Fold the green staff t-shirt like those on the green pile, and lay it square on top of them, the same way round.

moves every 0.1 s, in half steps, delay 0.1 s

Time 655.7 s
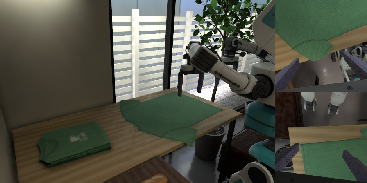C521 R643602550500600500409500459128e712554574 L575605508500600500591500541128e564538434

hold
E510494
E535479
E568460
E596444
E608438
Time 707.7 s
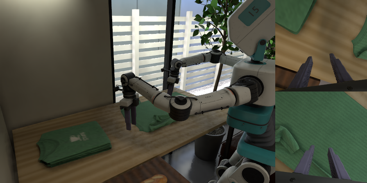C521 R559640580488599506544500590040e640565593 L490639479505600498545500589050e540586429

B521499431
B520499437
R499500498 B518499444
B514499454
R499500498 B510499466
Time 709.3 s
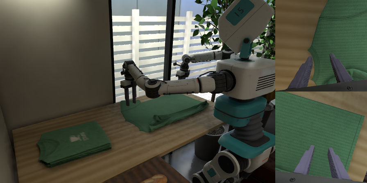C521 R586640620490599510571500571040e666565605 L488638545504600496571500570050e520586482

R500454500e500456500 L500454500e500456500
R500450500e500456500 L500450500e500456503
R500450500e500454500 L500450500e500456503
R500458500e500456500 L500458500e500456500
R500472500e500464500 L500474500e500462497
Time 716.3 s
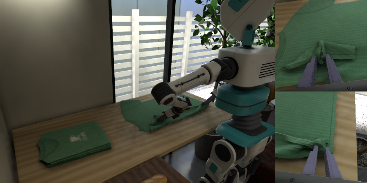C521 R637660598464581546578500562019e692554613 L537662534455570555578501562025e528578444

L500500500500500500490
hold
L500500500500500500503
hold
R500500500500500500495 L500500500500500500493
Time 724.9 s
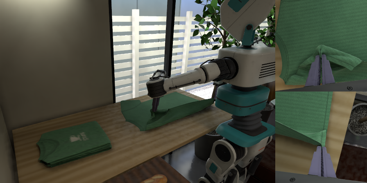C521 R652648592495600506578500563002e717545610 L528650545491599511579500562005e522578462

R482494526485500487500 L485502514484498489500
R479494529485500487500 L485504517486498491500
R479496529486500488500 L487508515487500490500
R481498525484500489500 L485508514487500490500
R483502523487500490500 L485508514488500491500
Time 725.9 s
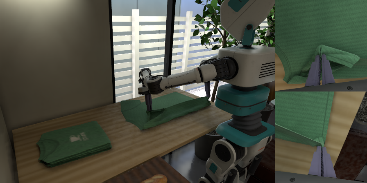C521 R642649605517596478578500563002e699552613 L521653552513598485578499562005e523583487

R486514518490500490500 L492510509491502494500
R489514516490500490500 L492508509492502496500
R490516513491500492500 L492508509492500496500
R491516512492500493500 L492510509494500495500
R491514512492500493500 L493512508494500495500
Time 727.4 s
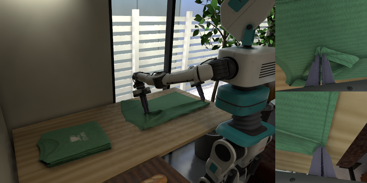C521 R636659612532586460578500563002e675569609 L517660557525591468578500562005e533584512

R500502500
hold
hold
hold
R500496500 L500496497
R502494499 L502492496
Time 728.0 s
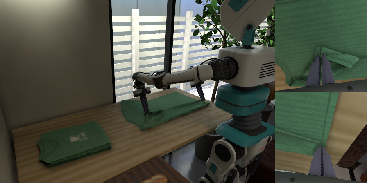C521 R636659612533585459578500563002e674569609 L517660557525591468578500562005e533584513

R503494498501500502500 L504488495
R503492498 L505484494
R502490496504500502500 L507478492
R504488495504500502500 L510474490
R505486494502500503500 L512472486
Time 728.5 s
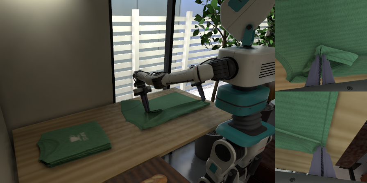C521 R636657612532586461578500563002e677567610 L518656556525592468578500562005e531584509

R507486492502502503500 L515472483
R507486492505500504500 L517470482
R508486491505500504500 L515470481e483482471
R508486491504500502500 L517470479e481474469
R508488491504500502500 L519472478e483474471
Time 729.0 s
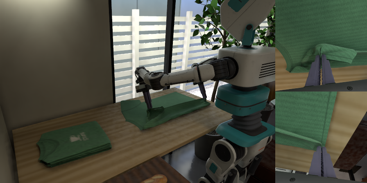C521 R638654609529589464578500563002e683562612 L522648551525592468578501562005e526582500

R507488490505500504500 L520472477e484474469
R509486488505500506500 L523470475e484470467
R510486487506500508500 L527468472e486472465
R510486487508500507500e530472503 L527466469e489480466
R512486486508500504500 L527466467
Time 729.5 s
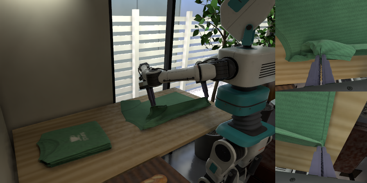C521 R640650606524592469578500563002e691556613 L528640544525592468578500562005e522574491

R513486485506500505500 L529468465
R512486483506500505500 L532472466
R513488485506500505500 L533474464
R512490483506500505500 L532478463
R512492483506500505500 L530482464
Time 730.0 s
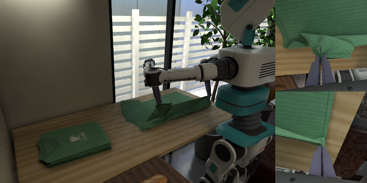C521 R644646602519595476578500563002e699550613 L536632535524592468578500562005e520571481

R513496485506500505500 L530488464
R515498483506500505500 L530492464
R514500482506500505500 L530496464
R514502479508500507500 L532500463502500499500
R516502478508500507500 L534502459
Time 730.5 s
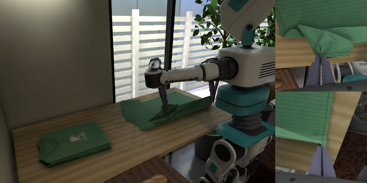C521 R648645597514598483578500563002e706548613 L545629524525592468578500562005e519570471

R517502477508500507500 L536502455
R519502478508500507500 L537502456500500500500
R519504478508500507500 L536502458
R517504479508500507500e521492494 L532502463500500500500
R514502482508500507500 L529502465500500500500
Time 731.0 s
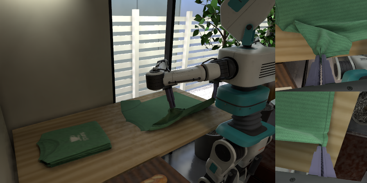C521 R652646591507599491578500563002e714546612 L555629513524592470578500562005e520568460

R512502486508500504500 L525502471503500500500
R509502488506500505500e519510498 L520502477
R505502494506500505500e520518500 L512502486
R503500498e513516500 L505502494
hold
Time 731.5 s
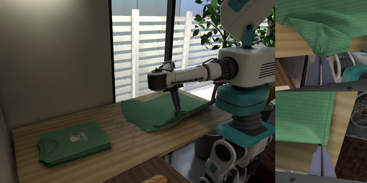C521 R655646587501600498578500563002e719547611 L561630506524593471578499562005e522566454

R500500500500500500500
R500500500
L500498500
hold
hold
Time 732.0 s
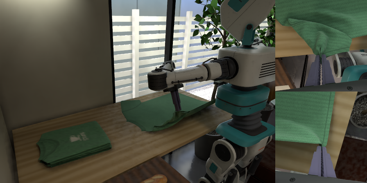C521 R655646587501600499578500563002e719548611 L561630505524593471578499562005e522566454

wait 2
R498500501 L498500504
R495500504499500498500 L493500508
R493500508495500496500 L488500514499500498500
R490500510494500495500 L486500521
R489502511492500493500 L482502526
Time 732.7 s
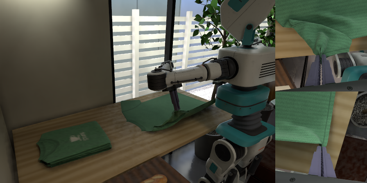C521 R654646589503600496578500563002e718548611 L559630508525592470578499562005e521566455

R489502511492500493500 L478502527498500501500
R488500514492500493500 L476500528
R488500514492500493500 L477500530499500498500
R487500513492502493500 L477502530
R487500513492502493500 L476504531e496500528
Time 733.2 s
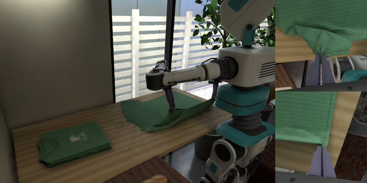C521 R651647592509599489578500562002e712549612 L553630515525591469578499562005e520569462

R487500513492500493500 L474504532498500501500
R487502513492500496500 L474504532
R488504514491500494500 L474508532
R487504513492500493500 L474510532
R487504513492500493500 L473514533
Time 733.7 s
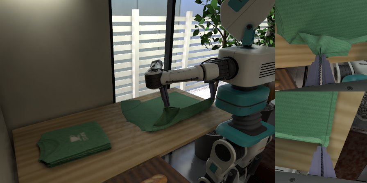C521 R647647596515597480579500562002e706551613 L546632524525591468578500562005e519570471

R487506513492500493500 L471518535
R487508513492500493500 L471520535
R487510513492500493500 L473520533
R489510511492500493500 L473522531
R490508513492500493500 L475524529500500500500
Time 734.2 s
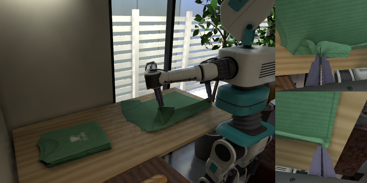C521 R643649599522594473578500562002e698555614 L538637534526591468578500562005e520573480

R490510513491500494500 L475526529
R487512513491500494500 L475528529499500498500
R489512511492500493500 L475532529
R490512513492500493500 L476534528500500500500
R491512512492500493500 L479532526500500500500
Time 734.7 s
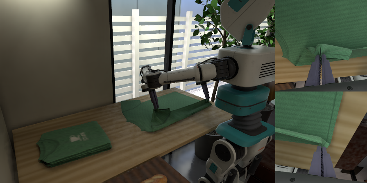C521 R640652602528589465579500562002e689560613 L531645542527590466578500562005e522576489

R492512509492500493500 L481530522497500500500
R493514508492498493500 L485530517497500500500
R493514508494498495500 L488530514499500498500
R495512506495500496500 L491528512
R496510505496500495500 L493524510498500501500
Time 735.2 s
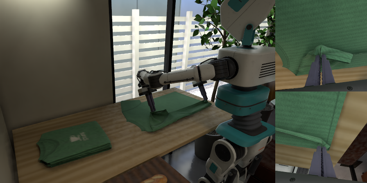C521 R638656605533585458578500562002e681566611 L527653547529589465578500563005e525580498

R498508504498500497500 L493520508497500500500
R497506502498500497500 L496516505
R497506502 L497512502
R498506501499500498500 L497508502
L498504501
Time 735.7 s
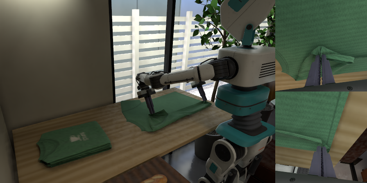C521 R637658606535583456578500562002e676569610 L526658548529588463578500563005e527582503

hold
hold
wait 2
R500500503498500501505 L500502500499500498515
R500502503497500500510 L498502501499500498512
R498504504 L500504503e501496504
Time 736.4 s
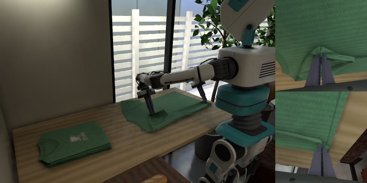C521 R637658606535582455578500562002e676570609 L526658549530588463578500563005e528582503

R496504505500500500508 L498504504500500500520e501494504
R496502505
R496502505500500500506 L498502504500500500513
R496502508 L496502505501500502500
R494502509501500502503 L495500506501500502504
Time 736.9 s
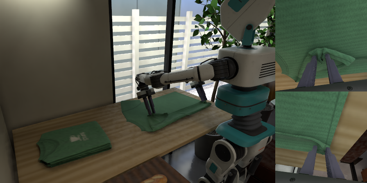C521 R637659607535582455578500562025e674571608 L525659549530588463578500563030e528582505

R494500509504500502500 L495500506501500502500
R493498510505500504500 L493500508504500502500
R490498510509500508500 L492498509506500505500
R490496510513500510500 L490496510512500509500
R491490512516500511500 L491490512514500512500
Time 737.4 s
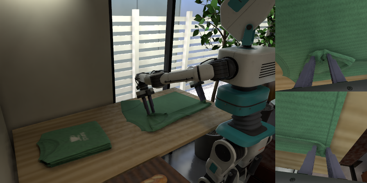C521 R635659610533585458578501562028e674570609 L524659551528590466578500563034e528581505

R490486513517500512500 L491484512514500512500
R489480511515500513500e529460511 L491478512516500511500
R490476510515500513503 L490474510514500509500
R490472510514500512500 L490472510513500510500
R492470509514500512500 L490470510513500510500
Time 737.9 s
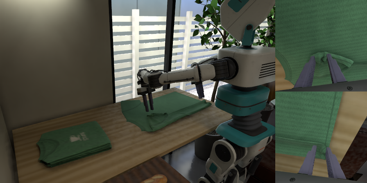C521 R632654613522593472578500562028e682560612 L521654554518596479578500562034e524578496

R493472508513500510500 L490472510512500509500
R492474506509500508500 L493474508508500507500
R494480505506500505500 L495480506506500505500
R498486504505500504500 L495486504
L498494501501500502500
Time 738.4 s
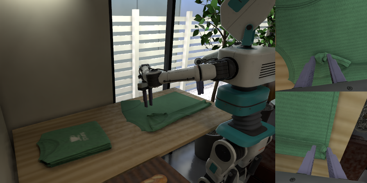C521 R630647615514597482578500562031e689553613 L519647557510599488578500562034e522575491

hold
hold
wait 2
L500500500
R498500501
R498498501e500502500 L500498500e499498498
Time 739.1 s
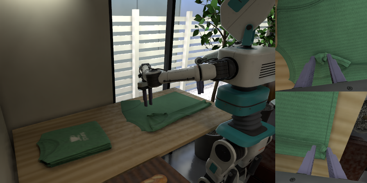C521 R630646615513598484578500562031e690553613 L519646557509599489578500562034e522575490

Re503506500 Le498502497
Re504510499 Le498512497
Re506514498 Le498518497
Re507516500 L500498500e497520500
Re506518498 Le499522498
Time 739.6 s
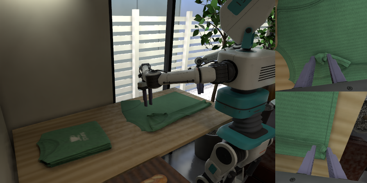C521 R630646616513598484578500562031e690555613 L519646557509599489578500562034e521577490

Re506518498 Le497524500
Re506520498 Le497526500
Re505520496 Le498524501
Re505518496 L500500500e498524501
Re503518498 Le498522501
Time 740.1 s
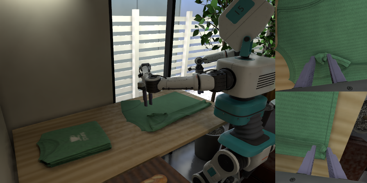C521 R630646616513598484578500562031e692560612 L519646557509599489578500562034e520584490

Re503516498 Le500518500
R502502499e502512499 Le500514500
Re502508499 L500502500
R500502500
hold
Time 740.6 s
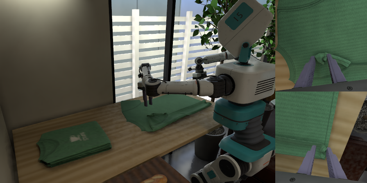C521 R630646615513598484578500562031e693564611 L519646557509599489578500562034e520588490

hold
hold
R492502509501500502500 L493502510504500502500
R483502521505500504500 L484502522506500505500
R474502532508500507500 L474502532510500507500
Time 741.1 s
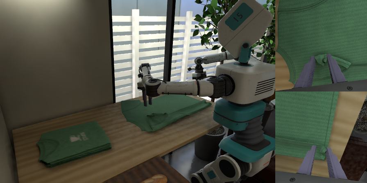C521 R629646617512598484578500562031e692564611 L517646559508599490578500562034e520588491

R464502542510500510500 L466500544514500512497
R459502552513500510500 L457502553518500514500
R452502559517500512500 L452502559521500517500
R451504561518500514500 L451504561522500519500
R452504559518500514500 L451504561523500517500
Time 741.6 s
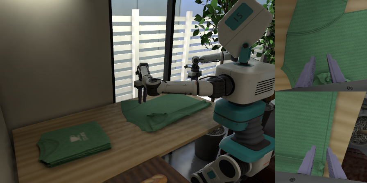C521 R618647630503600496578500562031e687566611 L507647572496600506578500562031e521589494

R454504558518500514500 L452504559523500517500
R455506557518500514500 L454504558522500519500e502502503
R457506553517500512500 L455504557523500520500e501504502
R459506552517500512500 L457504556525500519500e500506500
R459506549517500515500 L459506552522500516500e502510503
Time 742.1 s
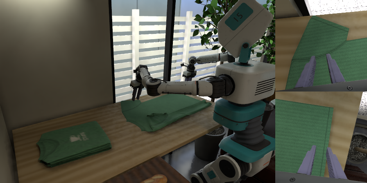C521 R605648646491599512578500562031e681568610 L494648588479594526578500562031e522590497

R464506545515500513500 L461504548519500515500
R466508544514500512500 L464506545517500512500
R467512543513500510500 L464512545514500512500
R467514543513500510500 L466514544513500510500
R468516540513500510500 L469516542513500510500
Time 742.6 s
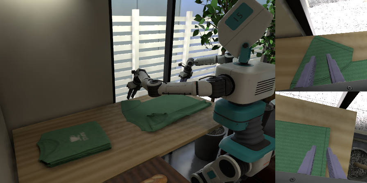C521 R595651658480595524578500562031e676572609 L483650601469586540578500562031e524593501

R469516539512500509500 L468518540513500510500
R471520535512500509500 L469518539513500510500
R474520532512500509500 L471520535513498510500
R477520530512500509500 L476520531512500509500
R479518526510500507500 L478518527509500508500
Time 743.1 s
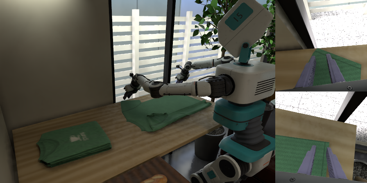C521 R588656668473590534578500562031e670579608 L475655612461578549578499562031e528598508

R483516521508500507500 L483518523509500508500
R488514517508500507500 L486516518508500507500
R488512514506500505500 L488512514506500505500
R492510509505500504500 L491508512505500504500
R494508505 L493508508504500502500
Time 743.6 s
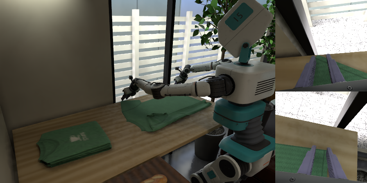C521 R584660673468586540578500562031e667584606 L471659617457572555578500562031e531601512

R498504504501500502500 L495504504
hold
hold
hold
L500504500
L497512500500498503500
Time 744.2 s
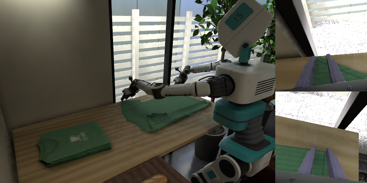C521 R583661674467585541578500563031e666585606 L470660618457571556578499562031e532602513

L496518501
L496518501
L496516498
L499512498500500500497
R498500501 L499510498499500498509
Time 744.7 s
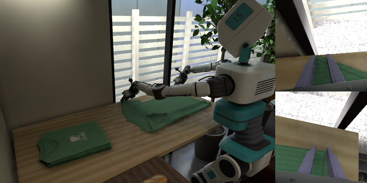C521 R583661674467585541578500563031e666585606 L469664618455570555578500563031e533603515

hold
hold
hold
hold
hold
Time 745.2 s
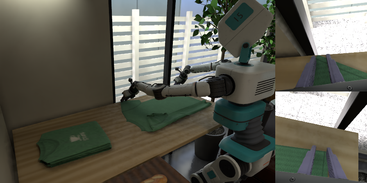C521 R583661674467585541578500562031e666585606 L469664618456570556578500563030e533603515

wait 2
L500510497498500501490
L500510497498500501490
L499512498499500498490
hold
L500510497497500500504
